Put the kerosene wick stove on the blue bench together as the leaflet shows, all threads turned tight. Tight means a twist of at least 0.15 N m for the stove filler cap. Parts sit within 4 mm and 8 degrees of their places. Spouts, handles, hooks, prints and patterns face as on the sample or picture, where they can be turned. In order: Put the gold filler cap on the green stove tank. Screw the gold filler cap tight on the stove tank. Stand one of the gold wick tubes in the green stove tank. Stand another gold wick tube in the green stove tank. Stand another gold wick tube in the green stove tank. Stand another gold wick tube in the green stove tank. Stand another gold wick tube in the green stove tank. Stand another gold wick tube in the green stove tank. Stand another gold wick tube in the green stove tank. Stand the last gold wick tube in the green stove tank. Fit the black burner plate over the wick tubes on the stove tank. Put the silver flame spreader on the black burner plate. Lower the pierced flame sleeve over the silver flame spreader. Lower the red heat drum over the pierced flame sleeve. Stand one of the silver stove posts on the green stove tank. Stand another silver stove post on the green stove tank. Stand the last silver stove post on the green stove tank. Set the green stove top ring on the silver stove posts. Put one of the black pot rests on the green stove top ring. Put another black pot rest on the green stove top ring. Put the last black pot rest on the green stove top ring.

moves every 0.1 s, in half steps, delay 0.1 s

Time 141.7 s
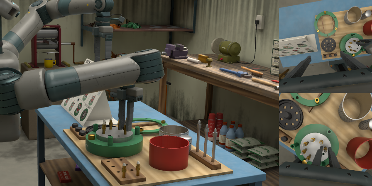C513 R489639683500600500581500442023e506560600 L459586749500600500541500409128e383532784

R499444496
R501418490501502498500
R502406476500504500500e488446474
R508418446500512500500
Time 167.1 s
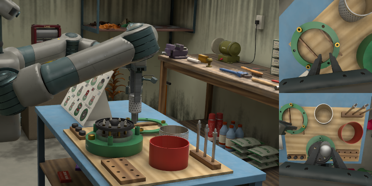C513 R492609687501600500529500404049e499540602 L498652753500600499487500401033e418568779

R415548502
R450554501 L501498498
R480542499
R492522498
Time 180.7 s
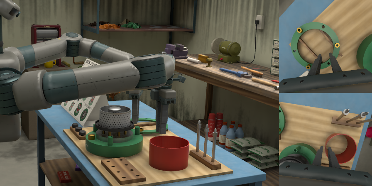C513 R524638669499600500541500409022e507563585 L498652752500600500487500401033e418568779

hold
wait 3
R496496499
hold
hold
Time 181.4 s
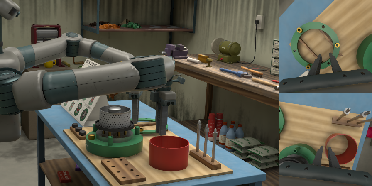C513 R524638669500600500541500409022e507563585 L498652752500600500487500401033e418568779

hold
R500512500
R501524498e502508509
R501532498e503514511
R501530498
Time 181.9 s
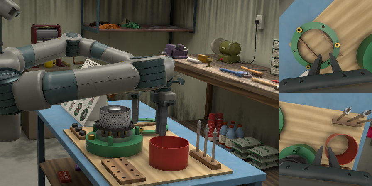C513 R524640669500600500541500409022e507564586 L498652752500600500487500401033e418568779

R498522499 L498498499
R498512499501500498478
hold
hold
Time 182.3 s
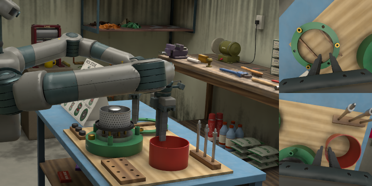C513 R524644669500600500541500409004e507565586 L498652753500600500487500401033e418568779

R499496498
hold
R499494498500500500500
R498490499
R496470499
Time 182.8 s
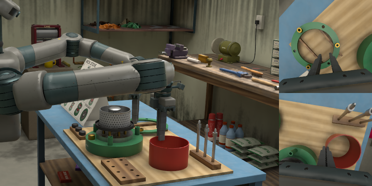C513 R524644669500600500541500409003e507565586 L498652753500600500487500401033e418568779

R496446501
R488416505
R481394509
R471380517
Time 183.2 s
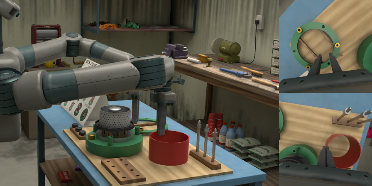C513 R523635670500600501541501409003e506559586 L498652753500600500487500401033e418568779

R461378523e482434530
R451382530e478434536
R441388536e477436541
R431396542e477444548
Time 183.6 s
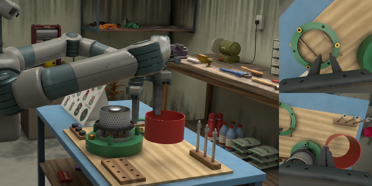C513 R517615674500600500541500409003e503548590 L498652753500600500487500401033e418568779

R424402546e474444551
R418410551e472446557
R413420553e469448560
R406430558e468454566
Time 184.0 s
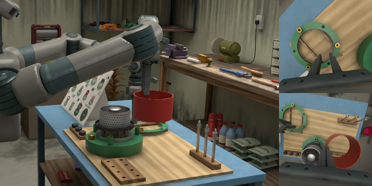C513 R504598682500600500541500409003e498538598 L498652753500600500487500401033e418568779

R401440561e465458569
R398452564e464464573
R396466565e463470575
R396490563e468482574
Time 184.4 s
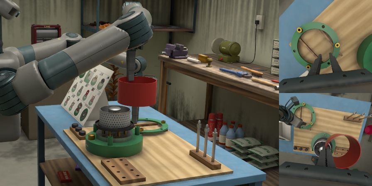C513 R488589693500600500541500409003e492530610 L498652753500600500487500401033e418568779

R404518559e475496570
R424552544e491516558
R449582528e506534541
R474604512e520550524
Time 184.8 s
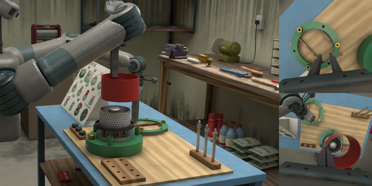C513 R473593703501600500541500409003e489531620 L498652753500600500487500401033e418568779

R489612501e524556517
R497598497e524550511
R499576496e518540509
R499544498
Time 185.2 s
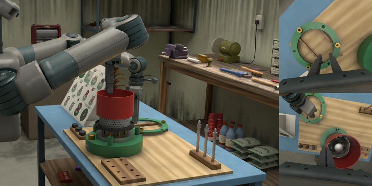C513 R471611704500600500541500409003e492539622 L498652753500600500487500401033e418568779

hold
hold
R499498496
hold
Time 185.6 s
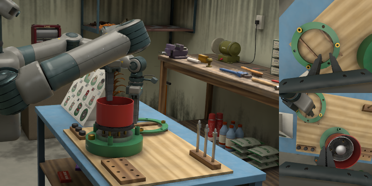C513 R471615704500600500541500409003e493540622 L498652753500600500487500401033e418568779

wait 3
R499498496
hold
hold
R499498496
R500502494
R500508494498500499500
R500510494
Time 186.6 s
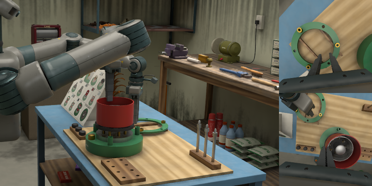C513 R471616703500600500541500409003e493541622 L498652753500600500487500401033e418568779

R499512496
R499510498
R499508498
R499504498
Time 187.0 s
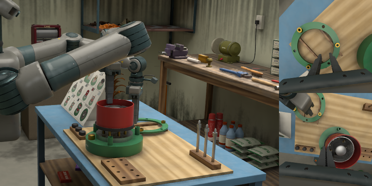C513 R471618703500600500541500409003e494542622 L498652753500600500487500401033e418568779

hold
hold
R499500496500500500511
R499498498
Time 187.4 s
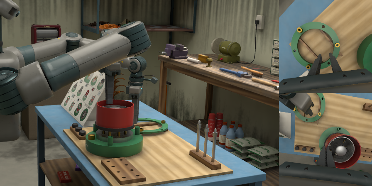C513 R471618703500600500541500409008e494542622 L498652753500600500487500401033e418568779

hold
R499490498
R499470498
R501444496
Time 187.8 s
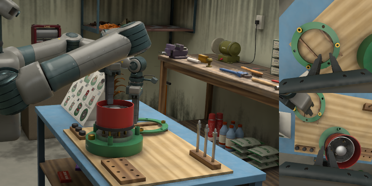C513 R471617703500600500541499409014e494541622 L498652753500600500487500401033e418568779

R512414493
R528394487e485458477
R558396476e493466465
R585414467e503480459
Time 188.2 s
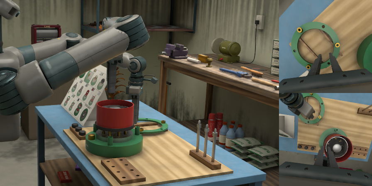C513 R475602702500600500541500409014e491535618 L498652753500600500487500401033e418568779

R608446460e516502457
R621472458500500500517e522516458
R626498455e525528461
R628512455e526534464
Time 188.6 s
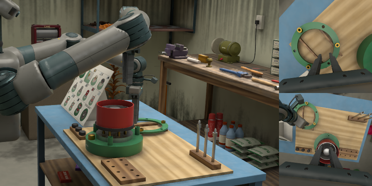C513 R495595696500600500541500409031e494536611 L498652753500600500487500401033e418568779

R626524455
R624532454
R621540456
R621544456
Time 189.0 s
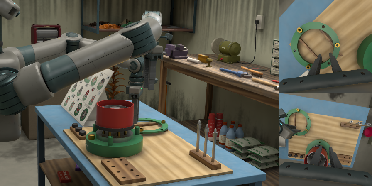C513 R516600688499600500541500409031e499542605 L498652753500600500487500401033e418568779

R619548457
R619550457
R617554459
R617556459
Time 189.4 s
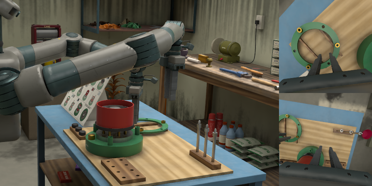C513 R537609681499600500541500409031e502550604 L498652753500600500487500401033e418568779

R612558460
R607556462
R589550468
R569540475
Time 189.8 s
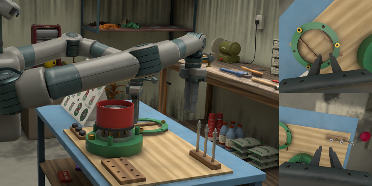C513 R556619675499600500541500409031e504559607 L498652753500600500487500401033e418568779

R541522486
hold
hold
R499498498
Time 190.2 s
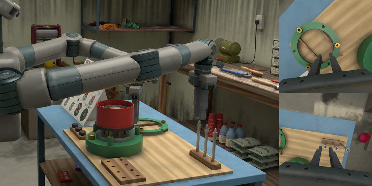C513 R561622673500600500541500409031e504561610 L498652753500600500487500401033e418568779

hold
hold
R498520499
R498540499
R498554499
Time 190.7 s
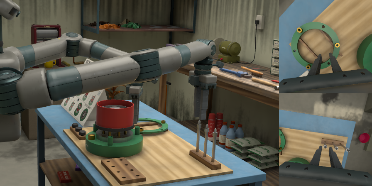C513 R561623673500600500541500409031e504563609 L498652753500600500487500401033e418568779

R499552498
R499536498
R497518497502500501478
hold
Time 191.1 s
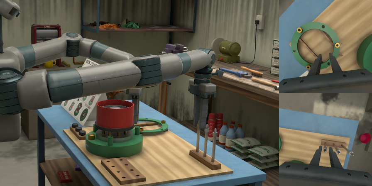C513 R562632673500600500541500409030e505566608 L498652753500600500487500401033e418568779

R496498499
hold
R498496499
R498494499
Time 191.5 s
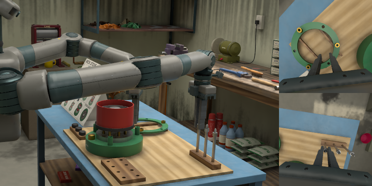C513 R561632673500600500541500409017e505567608 L498652753500600500487500401033e418568779

R498490499
R496470499
R494444498
R487412501e486454521
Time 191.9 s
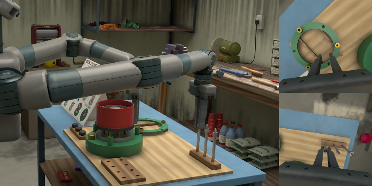C513 R562630673500600500541500409017e505565609 L498652753500600500487500401033e418568779

R474390503500504500500
R454380509500508500500
R434386514498512499500
R414398521500514500500
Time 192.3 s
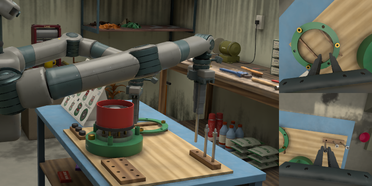C513 R557612675500600500539500408017e502553608 L498652753500600500487500401033e418568779

R403410524500516500500
R392420525500518500500
R387428528499520502500
R383434529499522502500
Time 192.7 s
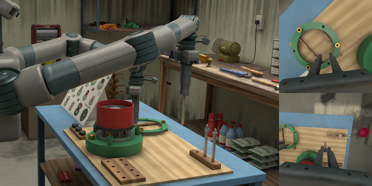C513 R541597679501600500530500404017e499543605 L498652753500600500487500401033e418568779

R378440530501522502500e479452503
R376446531502522501500e476452504
R376452531502522501500e475454510
R373458533499522502500e473458518
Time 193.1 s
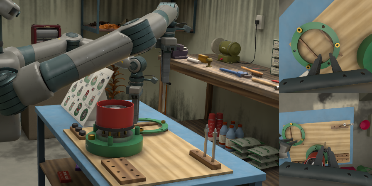C513 R521587684501600500517500401017e495535604 L498652753500600500487500401033e418568779

R371462534499522502500
R371468534499524502500
R371472534501524502500
R369478533501524502500
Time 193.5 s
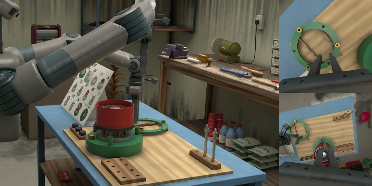C513 R500581690501600500503500400017e490527607 L498652753500600500487500401033e418568779

R368484531501522502500e464462534
R368492531500522500500
R370500531500522500500
R376518531500522500500
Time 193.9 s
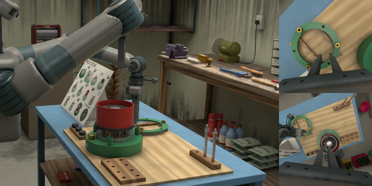C513 R477579696501600500490500401017e483520613 L498652753500600500487500401033e418568779

R387538528499522502500
R416566519501516502500
R447586511501510502500e507520529
R477606502e522534520
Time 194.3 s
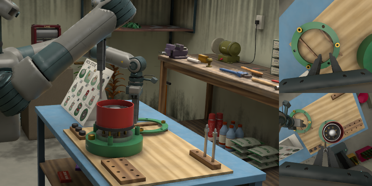C513 R460587701501600500478500402017e480519619 L498652753500600500487500401033e418568779

R492614498e526542519
R497604497
R497580497
R497546497
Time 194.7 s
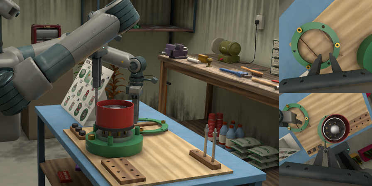C513 R458605702500600500477500403017e484526622 L498652753500600500487500401033e418568779

R497520497
hold
hold
hold
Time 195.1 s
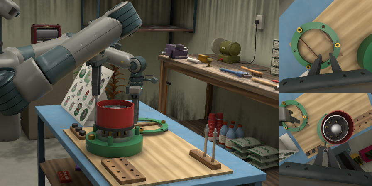C513 R458610702500600500477500403017e485527623 L498652753500600500487500401033e418568779

R501500496
R502504494
R502508494
R500510494
R499512496
